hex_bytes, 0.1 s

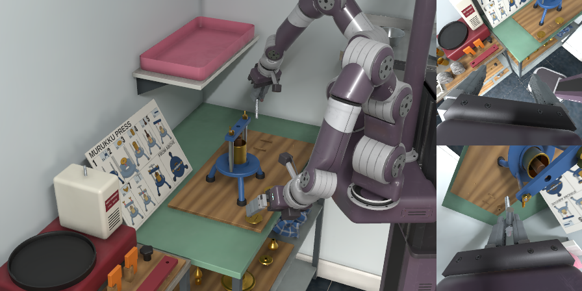R 130 940 1940, -20 91 36, -87 0 -50, 19. L 122 920 1259, -41 73 54, 91 26 32, 94. Base. Camera 1269, 0 50 86, 100 0 0

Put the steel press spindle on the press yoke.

89489F7337CE7F779AFFF7FD8037FC800800800000800800800
